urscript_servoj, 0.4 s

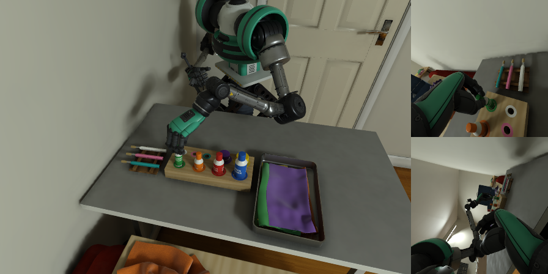R joints -15 39 -36 130 139 -35 -6, 215 54 166, -39 78 48, 85 51 -14, 18, tips 15 30 125, 21 63 125, 4 63 125, -13 63 121, -28 66 110. L joints 5 45 20 115 45 -76 12, 490 425 110, 12 -3 -99, -99 -12 -12, 6, tips 15 -37 125, 21 -56 125, 4 -59 125, -13 -53 121, -28 -54 110. Torso joints 245. Base. Camera 685 1016 630, -35 -71 -61, -90 43 1
servoj([-0.2593, 0.6721, -0.6340, 2.2652, 2.4301, -0.6033, -0.1084]) # right
rq_move(207) # right
set_thumb([0.015, 0.030, 0.125]) # right
set_index([0.021, 0.063, 0.125]) # right
set_middle([0.004, 0.063, 0.125]) # right
set_ring([-0.013, 0.063, 0.121]) # right
set_little([-0.028, 0.066, 0.110]) # right
servoj([0.0942, 0.7905, 0.3562, 2.0075, 0.7769, -1.3351, 0.2027]) # left
rq_move(240) # left
set_thumb([0.015, -0.037, 0.125]) # left
set_index([0.021, -0.056, 0.125]) # left
set_middle([0.004, -0.059, 0.125]) # left
set_ring([-0.013, -0.053, 0.121]) # left
set_little([-0.028, -0.054, 0.110]) # left
set_torso([0.245])
set_base([0.000, 0.000, 0.0000])

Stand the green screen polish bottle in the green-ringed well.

set_index([0.021, 0.064, 0.125]) # right
set_little([-0.028, 0.065, 0.109]) # right
servoj([0.0770, 0.7773, 0.3540, 2.0022, 0.7652, -1.3135, 0.1944]) # left
rq_move(255) # left
set_thumb([0.015, -0.046, 0.122]) # left
set_index([0.020, -0.052, 0.124]) # left
set_middle([0.004, -0.053, 0.123]) # left
set_ring([-0.013, -0.054, 0.121]) # left
set_base([0.000, 0.000, 0.0001])
